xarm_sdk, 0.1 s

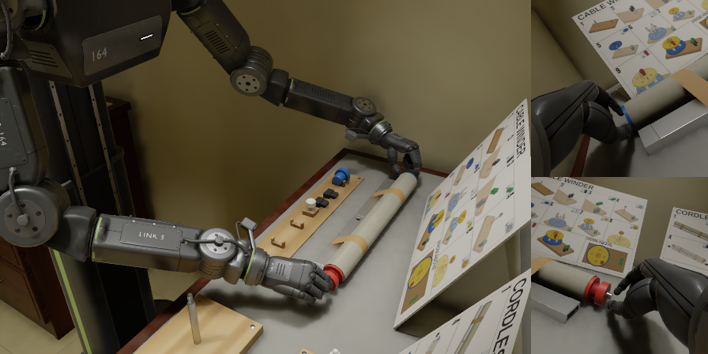R 531 -29 25, 40 51 -76, 90 -6 44, 4, tips 13 27 104, 13 51 105, 5 36 62, -8 33 55, -18 33 50. L 558 408 25, 41 -28 -87, -89 6 -44, 11, tips 12 -23 104, 13 -56 105, 5 -37 62, -8 -34 56, -18 -33 50. Base. Camera 792 -622 639, -45 73 -51, 86 50 -4
right.set_servo_cartesian([531.4, -28.9, 25.4, 150.0, -28.5, 101.7])
right.set_gripper_position(40)
right.move_thumb(12.8, 27.1, 104.1)
right.move_index(13.3, 50.8, 104.6)
right.move_middle(5.4, 36.2, 62.3)
right.move_ring(-8.4, 33.4, 55.2)
right.move_little(-18.3, 33.0, 50.2)
left.set_servo_cartesian([558.5, 407.6, 25.1, -152.9, -13.3, -100.3])
left.set_gripper_position(114)
left.move_thumb(12.5, -22.7, 104.3)
left.move_index(13.1, -55.7, 105.3)
left.move_middle(5.1, -36.6, 62.3)
left.move_ring(-8.3, -33.7, 55.7)
left.move_little(-18.1, -32.9, 50.2)
base.move(0.0, 0.0, 0.0)

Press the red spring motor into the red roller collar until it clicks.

right.set_servo_cartesian([532.5, -16.5, 24.7, 150.1, -28.5, 101.7])
right.set_gripper_position(89)
right.move_thumb(12.7, 23.8, 105.0)
right.move_index(13.1, 54.4, 105.2)
right.move_middle(5.3, 35.8, 62.5)
right.move_ring(-8.5, 33.2, 55.3)
right.move_little(-18.1, 33.1, 50.6)
left.set_servo_cartesian([558.6, 406.4, 25.9, -153.5, -13.8, -100.1])
left.set_gripper_position(111)
left.move_thumb(12.5, -22.9, 104.5)
left.move_index(12.9, -56.0, 105.4)
left.move_middle(5.0, -36.6, 62.4)
left.move_little(-18.0, -33.0, 50.2)
base.move(-0.1, 0.0, 0.0)
